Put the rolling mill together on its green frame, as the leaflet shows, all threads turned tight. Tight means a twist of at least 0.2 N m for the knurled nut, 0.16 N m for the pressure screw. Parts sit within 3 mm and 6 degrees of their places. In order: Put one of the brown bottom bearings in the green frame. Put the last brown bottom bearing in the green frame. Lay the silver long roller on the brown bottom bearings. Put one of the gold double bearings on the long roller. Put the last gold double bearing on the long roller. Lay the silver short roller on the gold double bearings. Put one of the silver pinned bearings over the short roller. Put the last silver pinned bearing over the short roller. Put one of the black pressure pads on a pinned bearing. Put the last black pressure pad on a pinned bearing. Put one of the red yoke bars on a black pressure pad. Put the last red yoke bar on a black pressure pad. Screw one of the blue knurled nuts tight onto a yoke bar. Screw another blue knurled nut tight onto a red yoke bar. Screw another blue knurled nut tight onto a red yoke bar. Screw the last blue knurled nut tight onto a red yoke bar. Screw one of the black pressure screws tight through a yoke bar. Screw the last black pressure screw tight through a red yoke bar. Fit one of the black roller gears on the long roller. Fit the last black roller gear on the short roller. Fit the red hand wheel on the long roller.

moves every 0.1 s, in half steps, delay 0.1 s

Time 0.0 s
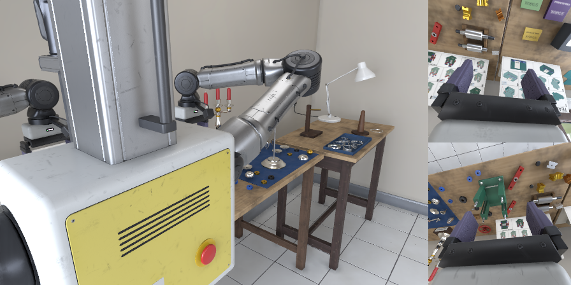C519 R481575477500600500434500425094e561523462 L392575435500600500434500425094e348539367

hold
R500496500 L500496500
R500488500e500488500 L500488500e500488500
R500478500e500476500 L500478500e500478500
R500468500e499466502 L500468500e500468500
R500460500e500460500 L500460500e500460500
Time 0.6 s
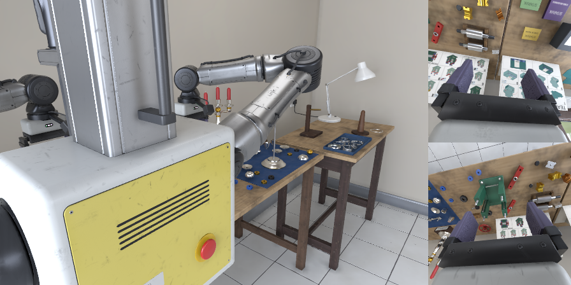C519 R481572477500600500434500425094e561520462 L392572435500600500434500425094e348537367

R500450500e501456498 L500450500e502454501
R500448500e499456498 L500450500e502454501
R500454500e500458500 L500454500e500456500
R500458500e500456500 L500456500e500456500
R500458500e500456500 L500456500e500456500
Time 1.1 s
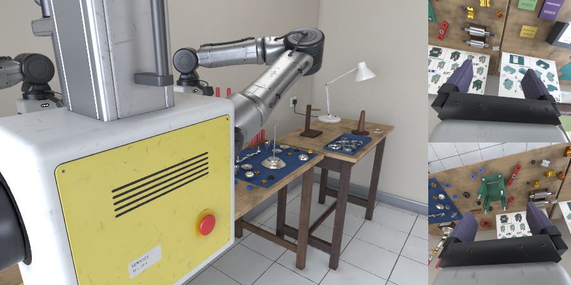C519 R481559477500600500434500425094e561509462 L392559435500600500434500425094e348525367

R500458500e500458500 L500458500e500458500
R500460500e500460500 L500462500e500460500
R500460500e500460500 L500462500e500460500
R500460500e500458500 L500458500e500458500
R500458500e500458500 L500456500e500458500
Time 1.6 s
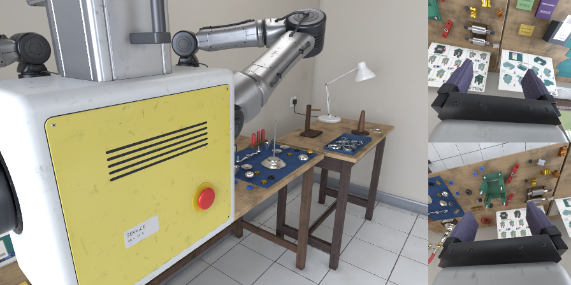C519 R481547477500600500434500425094e561497462 L392547435500600500434500425094e348513367

R500458500e500458500 L500458500e500458500
R500460500e500460500 L500462500e500460500
R500462500e500462500 L500462500e500462500
R500464500e500464500 L500464500e500464500
R500464500e500464500 L500464500e500464500
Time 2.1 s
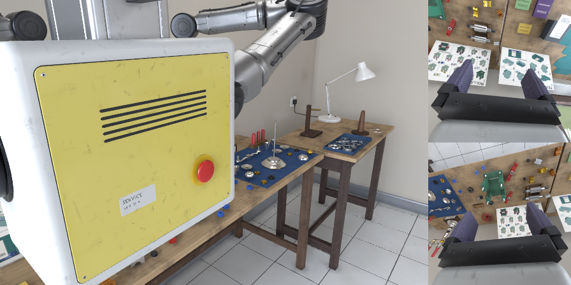C519 R481537477500600500434500425094e561486462 L392537435500600500434500425094e348502367

R500464500e500462500 L500462500e500462500
R500462500e500462500 L500462500e500462500
R500466500e499464502 L500466500e500464500
R500474500e501468504 L500476500e498468499
R500486500e501478504 L498486499
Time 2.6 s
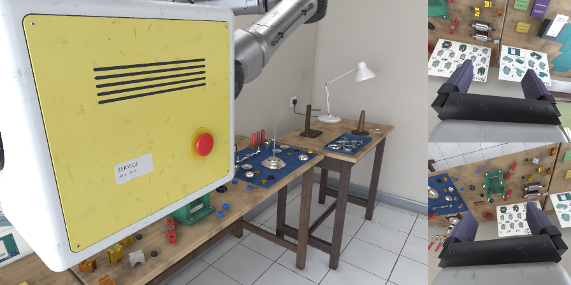C519 R481526477500600500434500425094e561476462 L392526435500600500434500425094e348492367

hold
hold
L502498501
hold
hold
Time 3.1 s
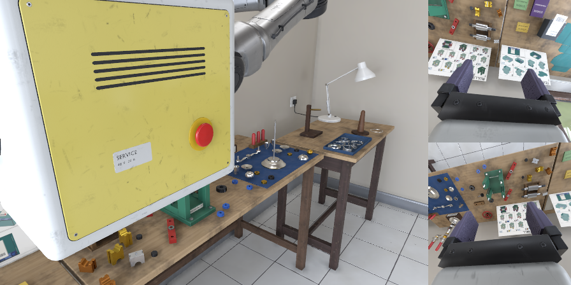C519 R481526477500600500434500425094e561473463 L392525435500600500434500425094e348489367

B500498500
B500493500
B500485500
B500476500
B500467500
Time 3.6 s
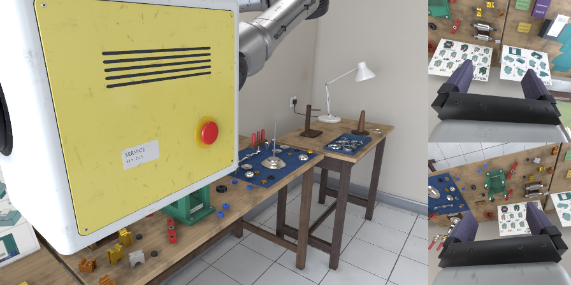C519 R483526480500600500434500425094e563473465 L395525438500600500434500425094e350489369

B500460500
B500453500
B500447500
B500442500
B500438500
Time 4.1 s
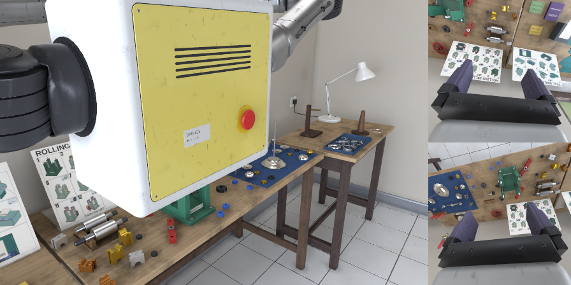C519 R500526499500600500434500425094e578473482 L411525456500600500434500425094e365489386

B500434500
B500432500
B500431499
B500431499
B500431500
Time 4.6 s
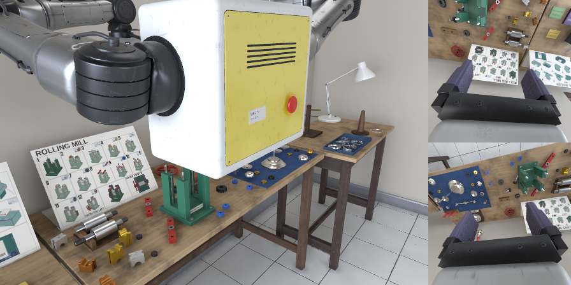C519 R525525527500600500434500425094e602473509 L436525484500600500434500425094e389489414

B500433500
B500437500
B500441500
B500446500
B500452500
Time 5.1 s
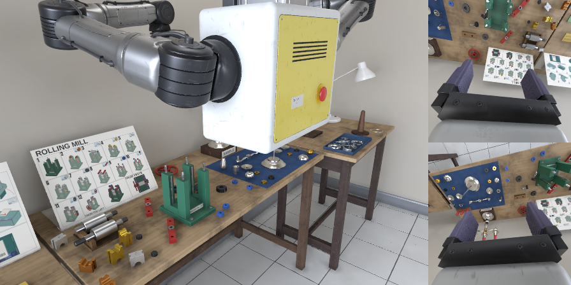C519 R546525551500600500434500425094e626473536 L457525508500600500434500425094e413489440

B500458500
B500465500
B500473500
B500481500
B500489500
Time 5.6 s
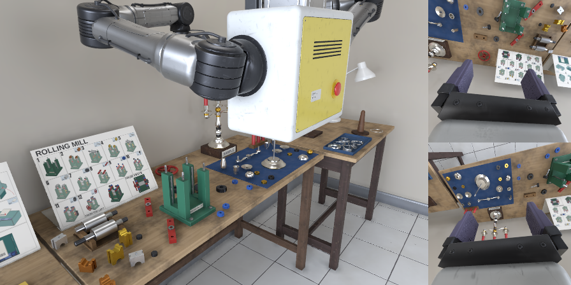C519 R561525568500600500434500425094e641473552 L473525525500600500434500425094e427489457

hold
hold
hold
hold
hold
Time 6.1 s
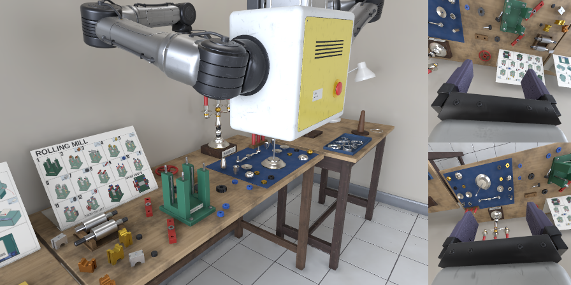C519 R562525569500600500434500425094e642473554 L473525526500600500434500425094e429489459

R498510506499492496500 L487506481500498500500
R496526513499484489500 L472514460500494500500
R495558517496476484500 L461534442500490500500
R495584517494472484500 L456554432500488500491
R495596517495470482500 L453566427500488500500
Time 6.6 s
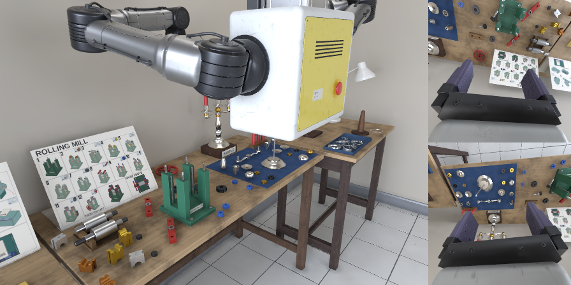C519 R561535572509600499445504417094e638474559 L467531517500600500438500422094e424492451

R497596516495470482500 L454568430500488500484
R497598516493470481500 L456568432498488499500
R497598516491470483500 L456570432498490499490e471538422
R498596514491470483500 L453572434500490500500e476536420
R498594512491472483500 L454572432500488500493e481534417
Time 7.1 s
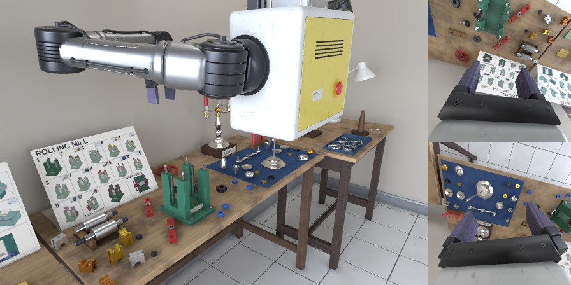C519 R561561576527596497472505404094e623479572 L455550498500600500446500416070e413503430

R498584508490476484500 L456570432500488500500e486538416
R499566504491482489500 L457570435500488500492
R501534502495490494500 L456572437500488500500
R502510501 L457574435498488499493
L459574435500488500500
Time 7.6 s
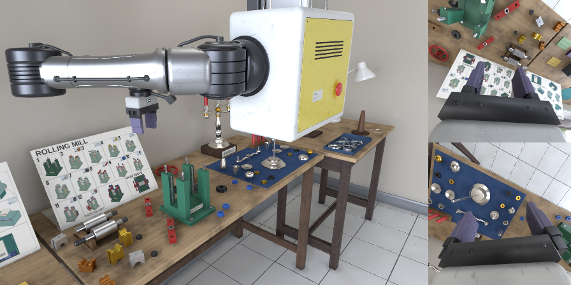C519 R560578578538593495489500401094e606483580 L442570480500600500457500410050e410514407

L457572435500490500493
L457572435500490500500e513526429
L456574437499488502500e514520433
L458576437499488502500e516520440
L458576437500488500500
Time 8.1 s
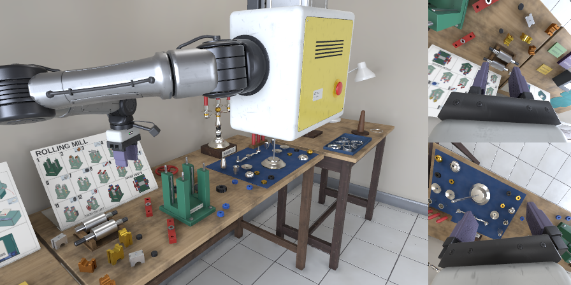C519 R560578578537593496488500401094e606483581 L431590462500600500467500406040e413522387

L458574437500488500500
L457576435500488500500
L458576437500488500500
L460576440500488500500
L460578440502488501500
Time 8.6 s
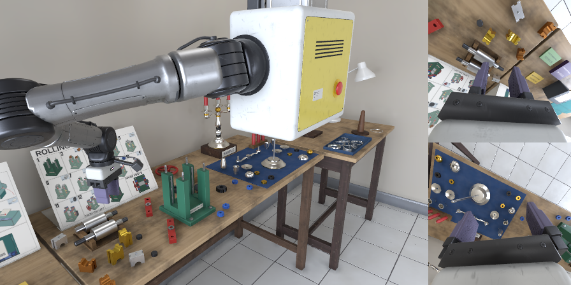C519 R560578578537593496488500401094e606483581 L421609446501600500476500403040e418528373

L460578440502488501500
L462578440499490502500e507514490
L462580445499490502500e505518497
L469572457500490500500e503522505
L481564467500492500500e501524511
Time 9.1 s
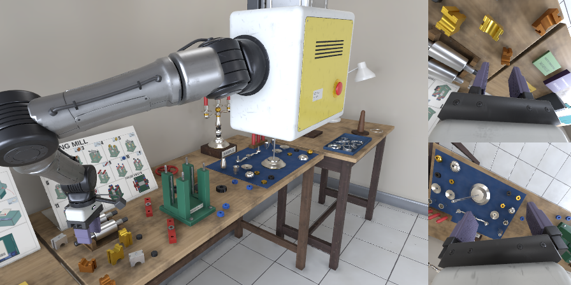C519 R560578578537593496488500401094e606483581 L409633429500600500488500401040e421533368

L490548484
L497532495500498500500
L500516500
L499506502
hold
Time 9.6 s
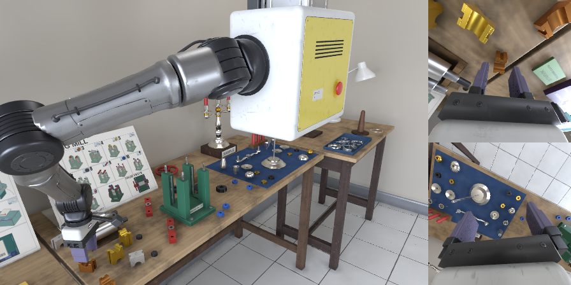C519 R560578578537593496488500401094e606483581 L407643426501600500491500400040e421537371

L500500500
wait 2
L498512499
L498526499499502502500
L500528500
L500524500
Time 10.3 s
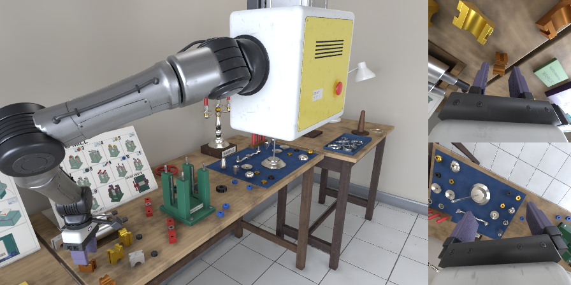C519 R560578578537593496488500401094e606483581 L407646426500600500490500400040e421539372

L498514499
hold
L500500500
L500500500500500500460
hold
hold
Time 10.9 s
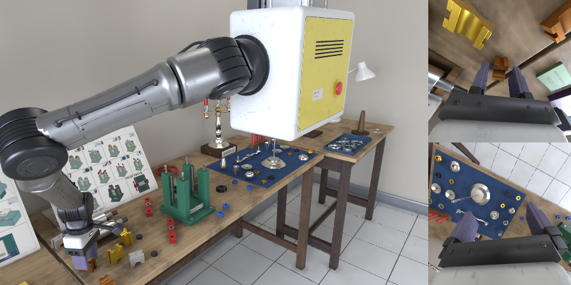C519 R560578578537593496488500401094e606483581 L407649426500600500490500401040e421541374

hold
hold
hold
hold
hold
L501476502500502500500
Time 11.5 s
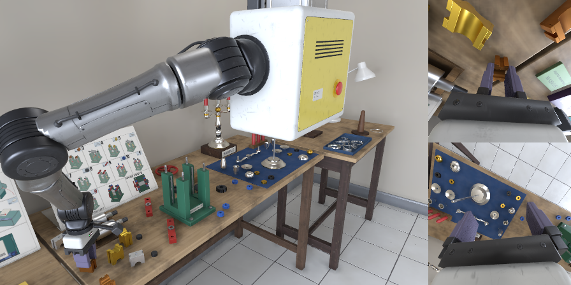C519 R560578578537593496488500401094e606483581 L407649426500600500490500401024e421541374

L506450508500506500500
L518430522500512500500
L534420540501516498500e495464490
L546422556500518500500
L550430563500518500500
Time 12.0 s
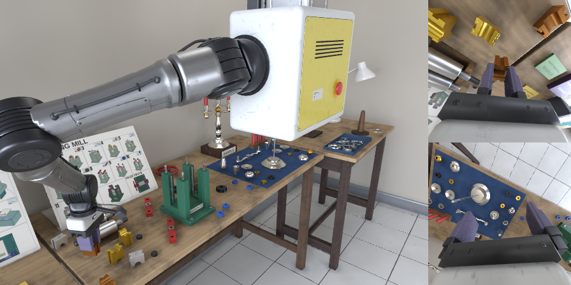C519 R560578578537593495488500401094e606483581 L411635430500600500482500402024e420535370

L557436567501518498500
L560440570500518500500
L560446572500518500500e481494551
L561448575500518500500
L561450575500518500500
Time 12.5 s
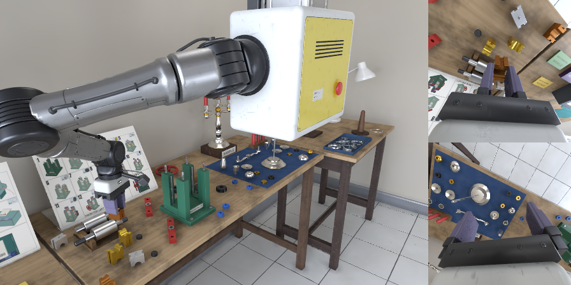C519 R561578578537593496488500401094e606483581 L426618449499600500465500406024e417532378

L563454575501518498500
L565458576501518498500
L565460576500518500500e487496592
L566462579500518500500
L565464580500518500500
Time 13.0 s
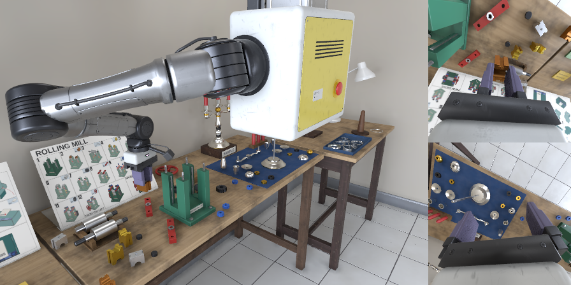C519 R560578578537593496488500401094e606483581 L444606469500600500450500414024e412532399

L567472581500518500500
L564480578500518500500
L552498562500516500500e514506584
L535516542500510500500e514510558
L519526520501506498500
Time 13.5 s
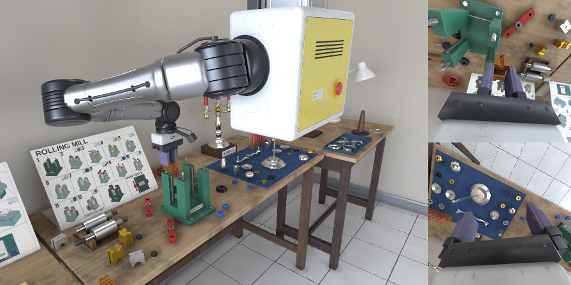C519 R561578578537593496488500401094e606483581 L460600489500600500437500422024e414534426

L507526504
L498516499
L498506499
hold
hold
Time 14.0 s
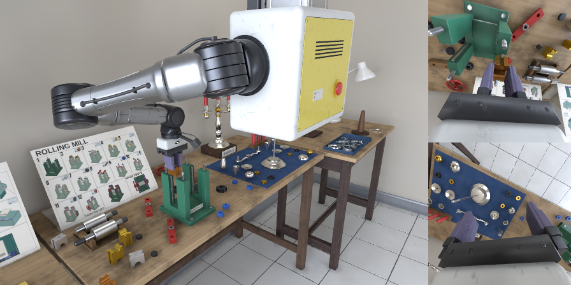C519 R560578578537593496488500401094e606483580 L463605493500600500434500425024e416537430

hold
L499508502501500502500
L499520504
L501524502
L500522500
L500522500
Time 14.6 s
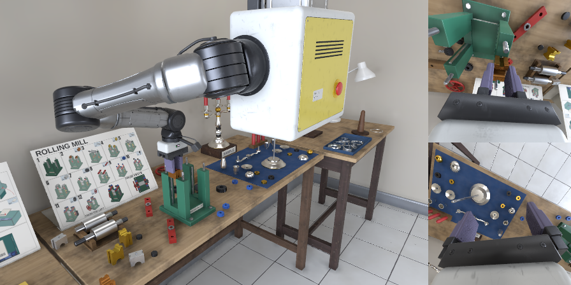C519 R561578578537593496488500401094e606483581 L463609493499600501434500425024e416539430

L500522500
L500522500
L500522500
L500512500
L500502500
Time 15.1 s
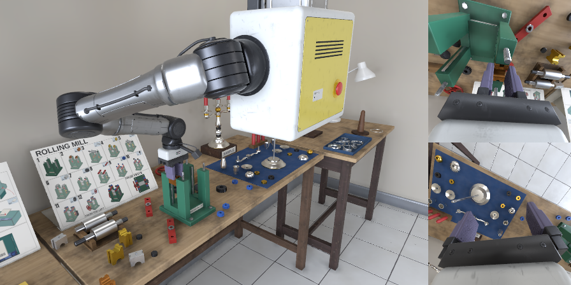C519 R560578578537593496488500401094e606483581 L463615493499600500434500425024e417543431

hold
hold
L500516500
L500532500e506512506
L500534500
L500526500
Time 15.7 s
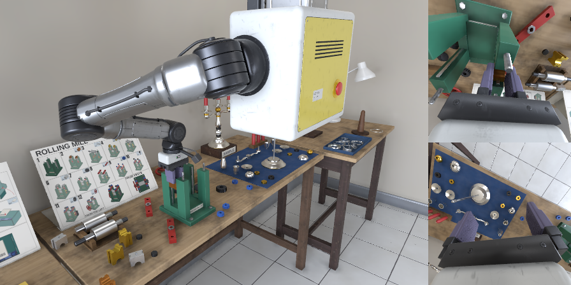C519 R560578578537593496488500401094e606483581 L463619493499600500434500425024e418545431

L500516500
hold
hold
hold
L500500500499500502510
L500500500499500502509
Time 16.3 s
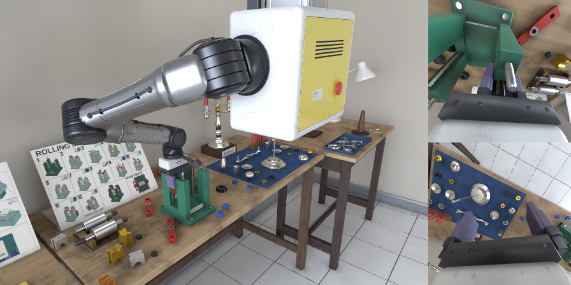C519 R560578578537593496488500401094e606483581 L463623493499600501434500425024e419547431

L500498500500500500500
L500498500
hold
hold
hold
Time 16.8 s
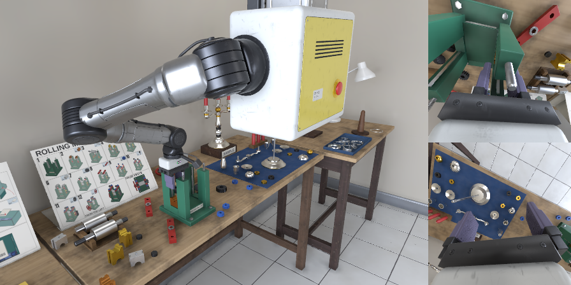C519 R560578578537593496488500401094e606483581 L463623493499600500434499425033e419547431

hold
L500468500
L500436500
L497430497
L494442486e485462487
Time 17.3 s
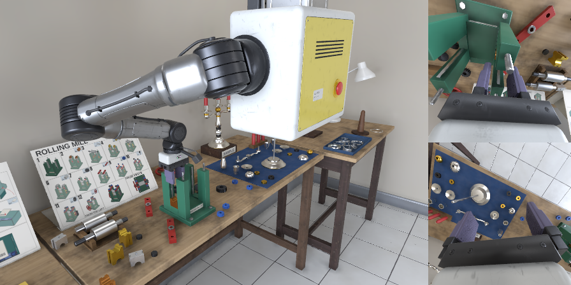C519 R561578578537593496488500401094e606483581 L463618493499600501434500425033e418543431

L482454457
L468464428498500499503
L459484406
L459502402500498500504
L460514404e496484390
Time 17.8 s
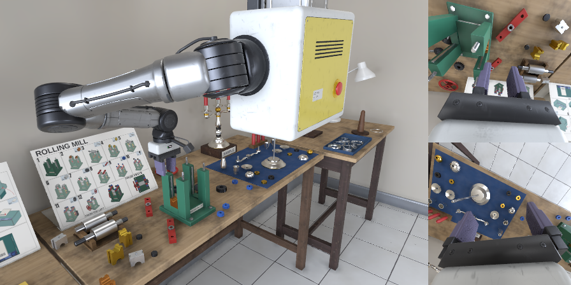C519 R560578578537593495488500401094e606483581 L457605479499600500434499425033e413535415

L458518404
L458522406
L460528404499500498503
R500500500 L459532406
L459534406500498500500
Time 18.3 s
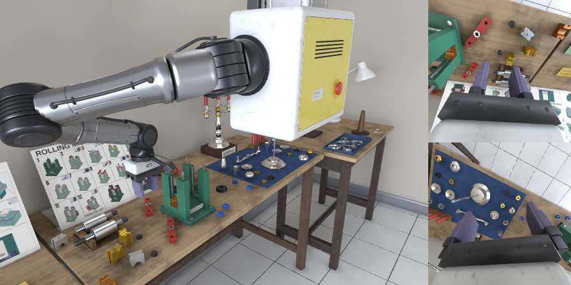C519 R560578578537593495488500401094e606483581 L445610453500600500435500424040e415531384

L459536406e532484414
L461538409e531480424
L460540411
L462544411
L462548411
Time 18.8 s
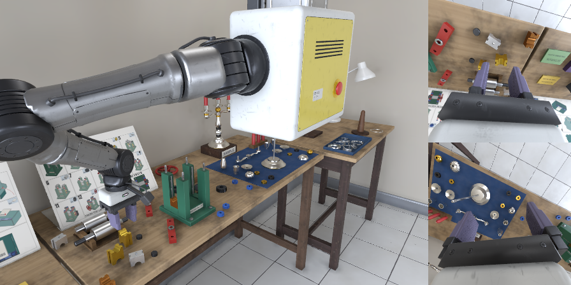C519 R560578578537593495488500401094e606483581 L436619430500600501435500424040e424527361

L464550418
L471552437500498500500
L482552457
L492542479
L497530495
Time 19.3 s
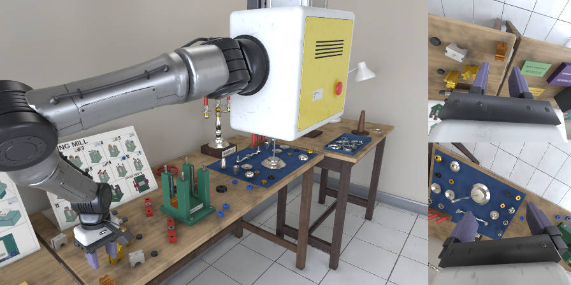C519 R560578578537593495488500401094e606483581 L426633409500600501436500423040e429528353

L499518502
hold
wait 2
L500500500
hold
L500504500
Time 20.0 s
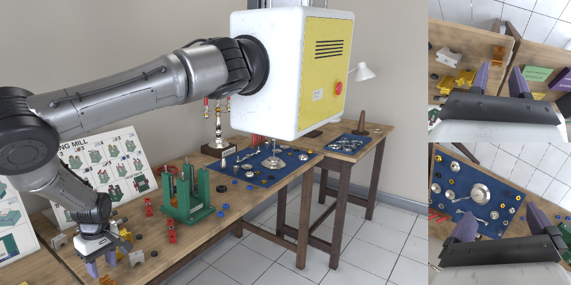C519 R560578578537593496488500401094e606483581 L426639407500600501436500423040e428530355

L504522501498502499500
L510542503
L508548502500502500500e486526531
L504542499e487518528
L500522500e493510515
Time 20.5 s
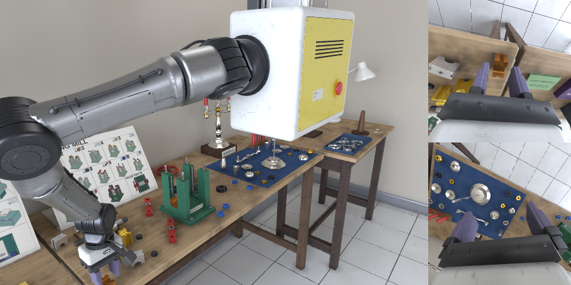C519 R560578578537593496488500401094e606483581 L427648407500600500435500424040e426534360

L500506500
hold
L500500500500500500460
hold
hold
hold
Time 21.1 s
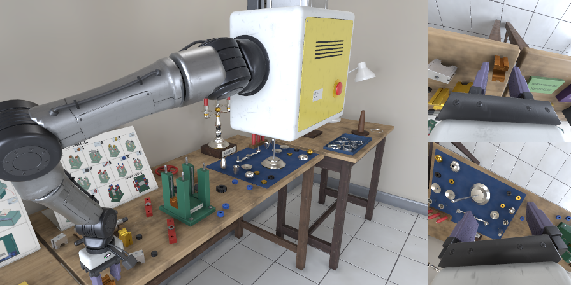C519 R560578578537593496488500401094e606483581 L427650407500600500435500424038e425536362

hold
hold
hold
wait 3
L503480505
L507458512
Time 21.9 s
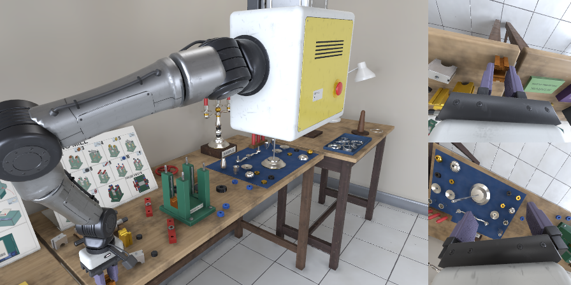C519 R560578578537593496488500401094e606483581 L427650407500600500435500424024e425536362

L516440536
L528432559
L536430574
L538434576
L539438579
